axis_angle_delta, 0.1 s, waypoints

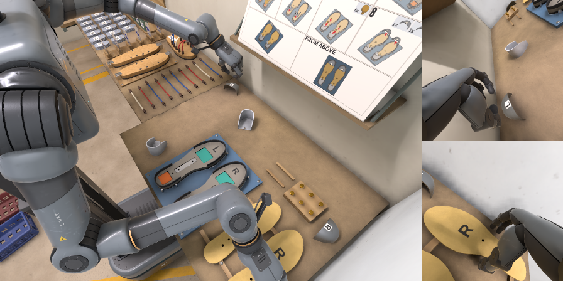R 322 -555 876, 0 0 -100, 4 -100 0, 70, tips 17 3 124, 28 90 125, 6 90 125, -13 40 67. L 653 78 936, 21 5 -98, -37 93 -3, 12, tips 17 -26 107, 26 -66 109, 6 -44 75, -13 -40 66. Base. Camera 199 -577 1529, 27 54 -79, 86 -51 -6

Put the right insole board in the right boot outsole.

right position: 0.2 0.0 -1.2; rotation: -0.16 -0.97 0.19 0.2; gripper: 7.0; thumb: 0.0 0.0 0.0; index: 0.0 0.0 0.0; middle: 0.0 0.0 0.0; ring: 0.0 0.0 0.0
left position: 0.0 0.0 0.1; gripper: 1.2; thumb: 0.0 0.0 0.0; index: 0.0 0.0 0.0; middle: 0.0 0.0 0.0; ring: 0.0 0.0 0.0
base: 0.0 0.0 0.0
